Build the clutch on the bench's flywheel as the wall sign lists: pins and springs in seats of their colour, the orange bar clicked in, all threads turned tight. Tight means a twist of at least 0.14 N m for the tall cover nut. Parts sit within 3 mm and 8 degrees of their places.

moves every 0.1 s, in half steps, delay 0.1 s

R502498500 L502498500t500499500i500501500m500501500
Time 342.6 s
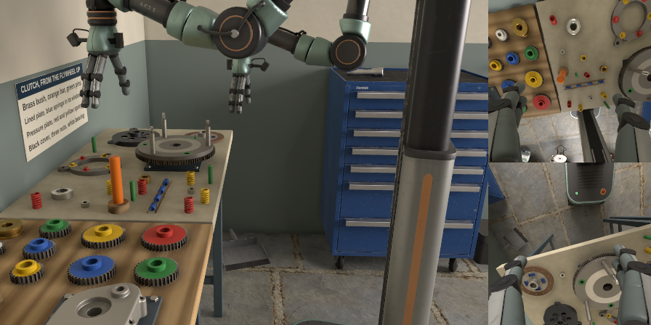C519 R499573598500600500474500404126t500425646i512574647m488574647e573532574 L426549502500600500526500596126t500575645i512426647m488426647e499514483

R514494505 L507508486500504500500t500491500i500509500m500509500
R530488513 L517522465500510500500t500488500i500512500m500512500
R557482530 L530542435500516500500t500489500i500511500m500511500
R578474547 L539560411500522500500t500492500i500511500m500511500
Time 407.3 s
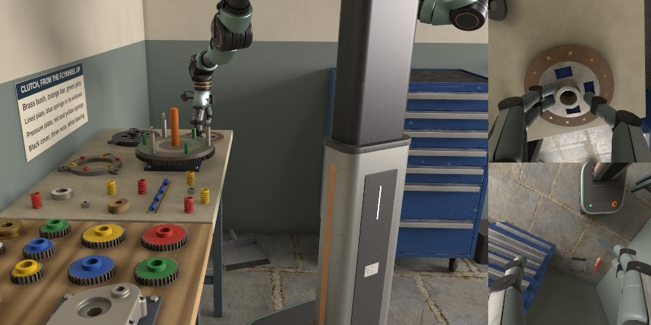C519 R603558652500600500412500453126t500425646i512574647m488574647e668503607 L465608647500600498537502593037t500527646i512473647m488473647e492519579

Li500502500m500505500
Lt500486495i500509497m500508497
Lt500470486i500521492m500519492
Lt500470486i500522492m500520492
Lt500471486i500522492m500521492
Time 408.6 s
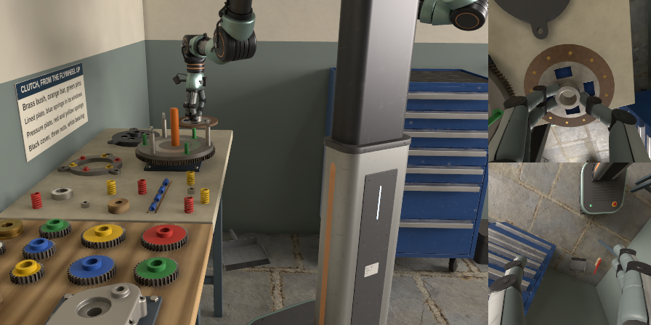C519 R603558653500600500412500453126t500425646i512574647m488574647e668503607 L459589639500600499537501593027t500521645i512478646m488477646e494525569

L439408412500498500500
L443414406
L450424396498496500500
L462434385
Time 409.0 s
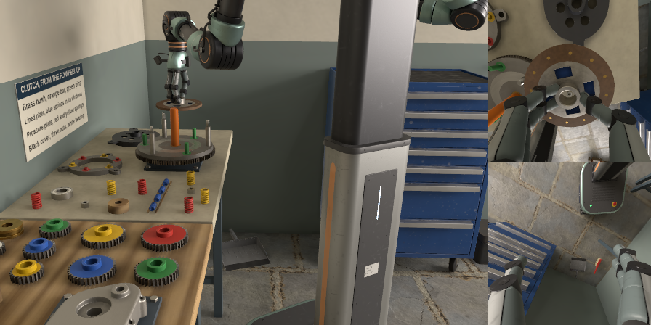C519 R603558652500600500412500453126t500425646i512574647m488574647e668503607 L447571620499600499536501593027t500521645i512478646m488477646e485529554

L481448375500496500500
L505462370
L531476369498496498500
L551488376498496498500
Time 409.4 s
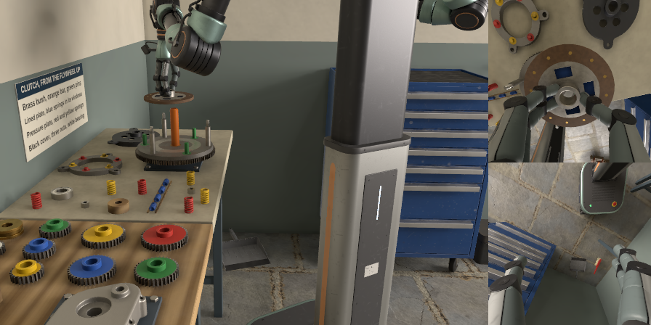C519 R602558652500600500412500453126t500425646i512574647m488574647e668503607 L444562595499600499533501594027t500521645i512478646m488477646e472527527

L570494381
L576498391500498500500
L571498409
L558498432500496498500
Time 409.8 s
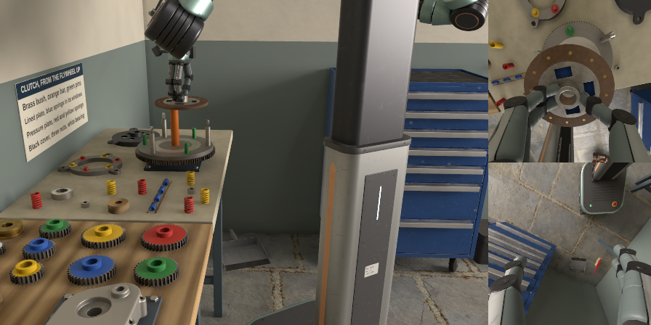C519 R603558652500600500412500453126t500425646i512574647m488574647e668503607 L458561571499600498532502595026t500521645i512478646m488477646e464513496

L533498463
L513498485
L502498498
hold
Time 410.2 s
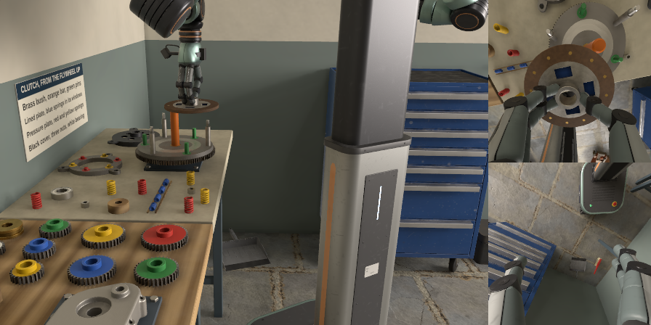C519 R603558652500600500412500453126t500425646i512574647m488574647e668503607 L464562564500600499530501595026t500521645i512478646m488477646e460501485

hold
L492496508
L479498523
L465498541498500502500
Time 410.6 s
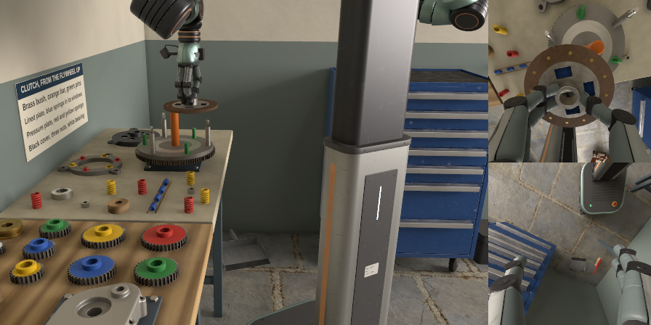C519 R603558652500600500412500453126t500425646i512574647m488574647e668503607 L463562565500600498530501595026t500521645i512478646m488477646e460502486

L454498554
L452496558
L456496554
L465502541
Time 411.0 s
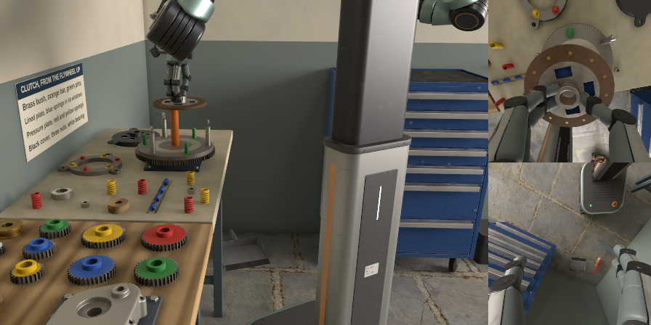C519 R603558652500600500412500453126t500425646i512574647m488574647e668503607 L454562576499600497530503595026t500521645i512478646m488477646e465514498

L479512525
L490518510
L498520500
L500520498
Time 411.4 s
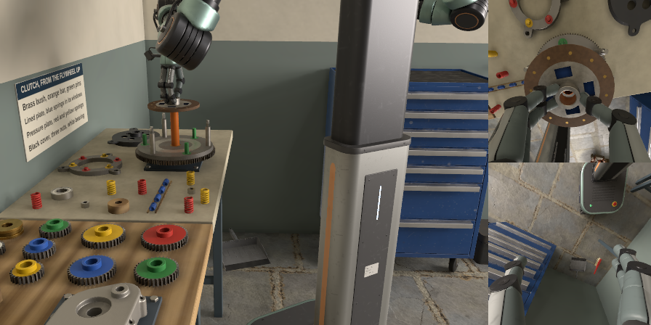C519 R603558652500600500412500453126t500425646i512574647m488574647e668503607 L449566581499600497530503595026t500521645i512478646m488477646e468520506

L502522498
L502532498
L502550498
L500562498
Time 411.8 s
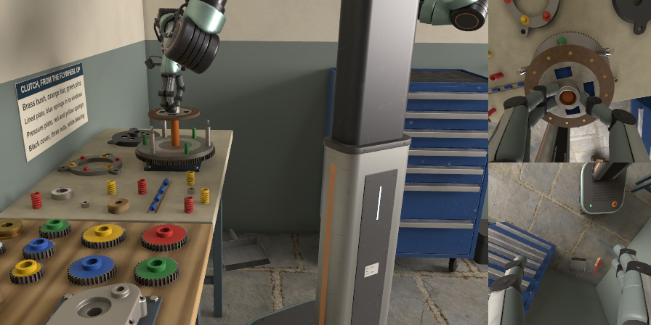C519 R603558652500600500412500453126t500425646i512574647m488574647e668503607 L450572581499600497530503595026t500521645i512478646m488477646e472522507

L500568498
L502568498
L502562498
L500550498
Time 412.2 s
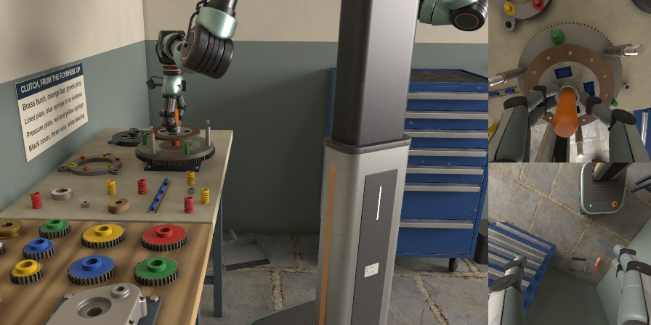C519 R603558652500600500412500453126t500425646i512574647m488574647e668503607 L450587581499600497530503595027t500521645i512478646m488477646e479526509

L500530498
L502514498
L500504498
hold
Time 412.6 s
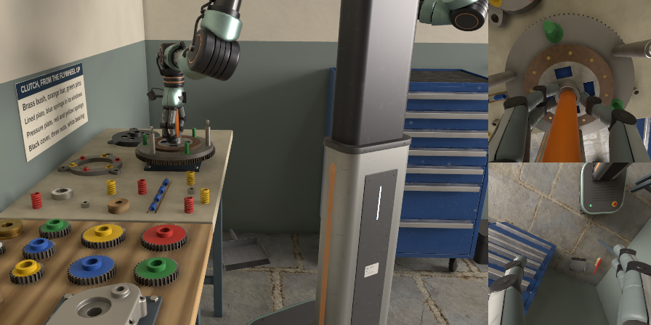C519 R603558652500600500412500453126t500425646i512574647m488574647e668503607 L450594581499600497530503595027t500521645i512478646m488477646e483528510

hold
L500498498t500472487i500524491m500523491
L500498498500500500500t500491497i500507498m500507498
Lt500501500i500499500m500499500
Lt500502500i500498500m500498500
Lt500503500i500497500m500497500
Lt500504500i500496500m500496500
Lt500505500i500496500m500496500
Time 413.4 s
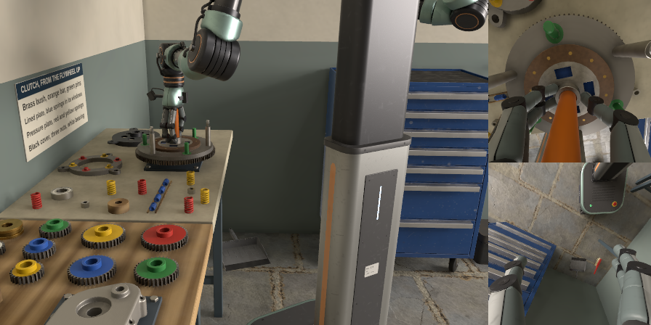C519 R603558652500600500412500453126t500425646i512574647m488574647e668503607 L449594581499600497530503595033t500525645i512475647m488474646e483528511

Lm500498500
Li500499500
hold
L502494498
